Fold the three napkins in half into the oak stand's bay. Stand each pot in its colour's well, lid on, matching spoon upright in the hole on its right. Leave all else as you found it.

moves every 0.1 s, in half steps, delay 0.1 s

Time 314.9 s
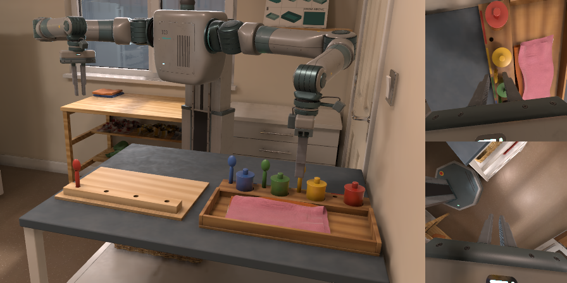C518 R368583651500600500411500454016e314522716 L565605514500600500476500403036e606523588

L437440497
L425456483
L415470462
L405478445500502500500e426522422
L396486442e418516419
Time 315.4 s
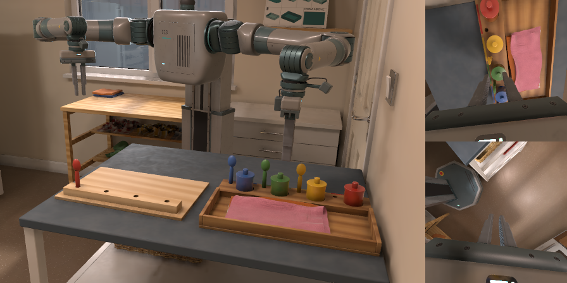C518 R368583651500600500411500454016e314522716 L552594511500600500476500403036e598526580

L391488447e414518424
L389490461500502500500e417516431
L386492475e422516441
L382496488498504500500e425514446
L378498494e421512447
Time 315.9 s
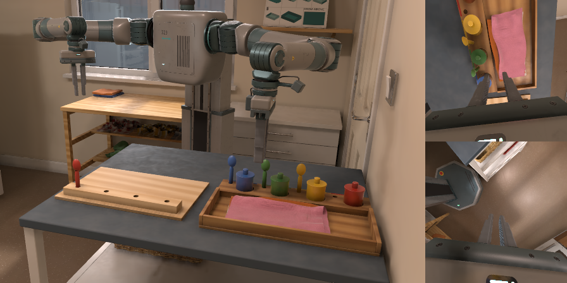C518 R368583651500600500411500454016e314523716 L531592502500600501474501403036e583529567

L373498499
L369498501500502500500
L366500506500502500500
L364500508500504500500
L362500512
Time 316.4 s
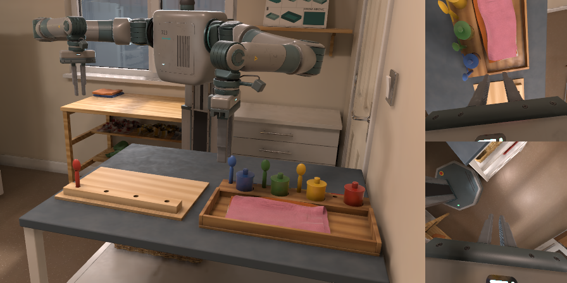C518 R368583651500600500411500454016e314523716 L506593501500600500473500404036e567531558

L362498512
L362498512e393506462
L362500512e391500467
L364500512e388504471
L366500512e382504474
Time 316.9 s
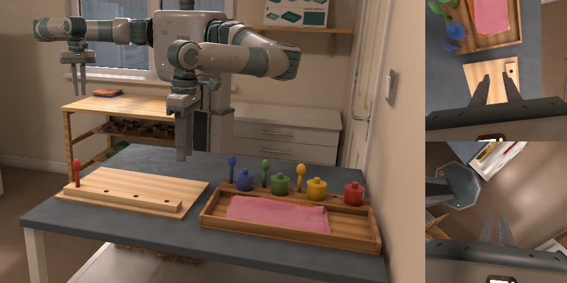C518 R368583651500600500411500454016e314523716 L479593503500600501471501404036e547532551

L368500512
L368500512
L371500513
L371502513
L375502515
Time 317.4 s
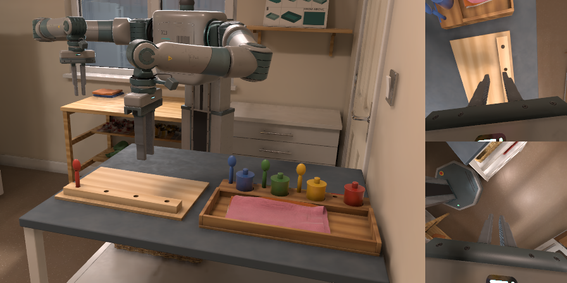C518 R368583651500600500411500454016e314523716 L454594505500600501471501404036e525533548

L379504514
L383504514e380498510
L389506511e381494514
L393508511e386492520
L398512510
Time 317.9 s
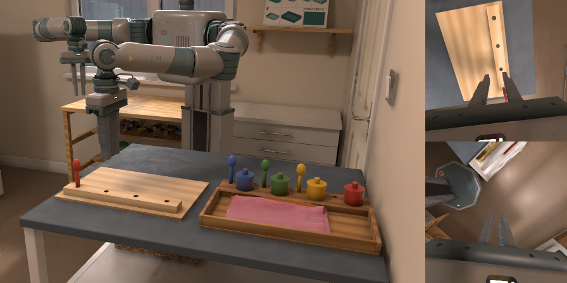C518 R368583651500600500411500454016e314522716 L430595507500600501471501404036e502533549

L406524509
L416540508
L431558510
L449570510
L469574508
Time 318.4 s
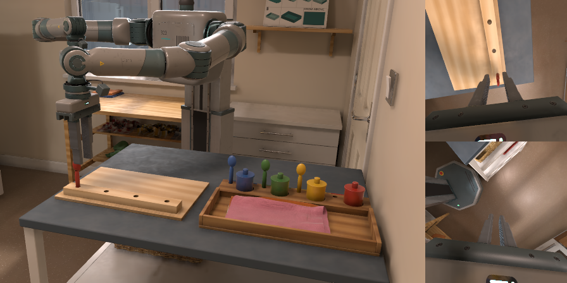C518 R368583651500600499411500454016e314523716 L413602509500600501471501404036e484535555

L483572506
L495554505
hold
hold
hold
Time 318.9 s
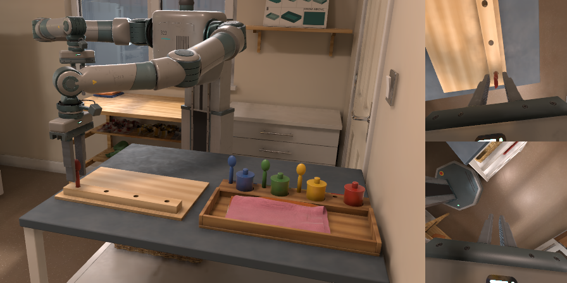C518 R368583651500600499411500454016e314523716 L409613509500600500471500404036e481541557

L502498502
hold
L502498502500502500495
hold
L504498502500500500495
hold
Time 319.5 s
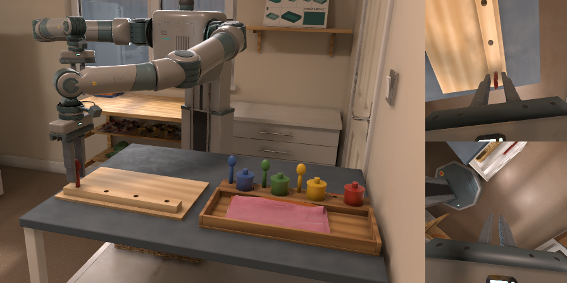C518 R368583651500600499411500454016e314523716 L409613509500600500471500404025e480541557

L504498502500500500495
hold
L502498502500500500495
hold
L502496502500500502495
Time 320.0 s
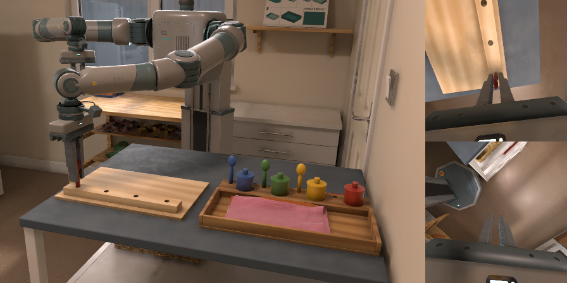C518 R368583651500600499411500454016e314523716 L409613509500600500471500404015e480541557

hold
L504498502500500502497
hold
L504498502500500500497
hold
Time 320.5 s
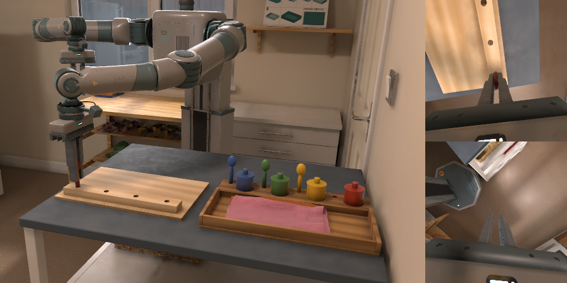C518 R368583651500600499411500454016e314523716 L409613509500600501471500404011e481541557

hold
hold
hold
L504498503
L508498503
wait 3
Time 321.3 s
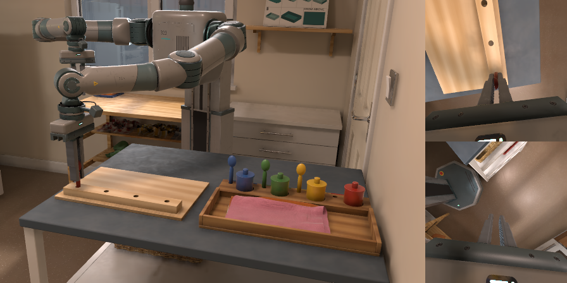C518 R368583651500600499411500454016e314523716 L410613509500600501471500404011e482541556

L504490502
L504480502
L504468502
L504460502
L504458502
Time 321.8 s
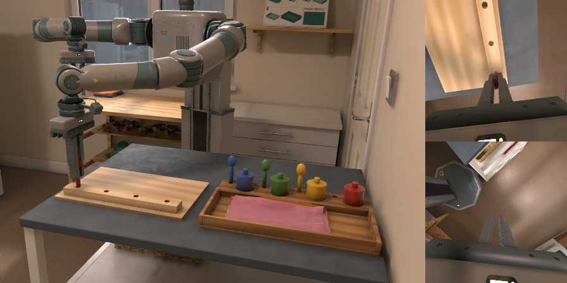C518 R368583651500600499411500454016e314523716 L410611509500600500471500404011e482540556

L506456501
L512448503e505470493
L521440506
L535442506
L551454504
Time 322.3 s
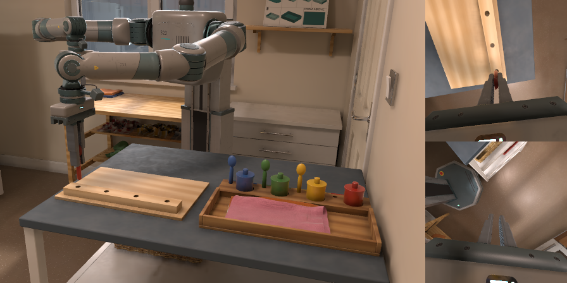C518 R368583651500600499411500454016e314523716 L412600510500600500471500404011e486534554

L566462500
L582468496500498500500
L596472495
L610476495
L620480494e611494483
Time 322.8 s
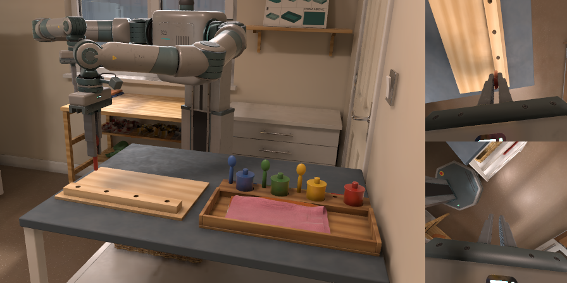C518 R368583651500600499411500454016e314523716 L427594509500600500471500404011e503533549

L626482491502498500500
L630486491
L630488491
L628492493500498500500
L628494493
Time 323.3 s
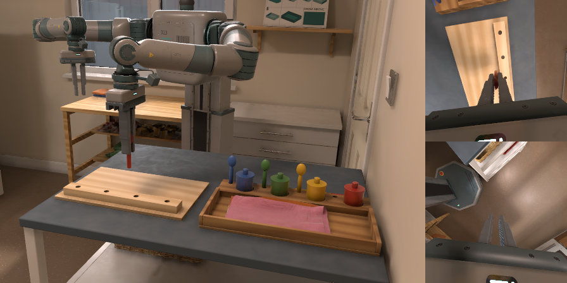C518 R368583651500600499411500454016e314522716 L451591507499600500472500404011e527532548

L628496491
L628494491502498500500e603494516
L630494489
L632494488
L632496488500498498500
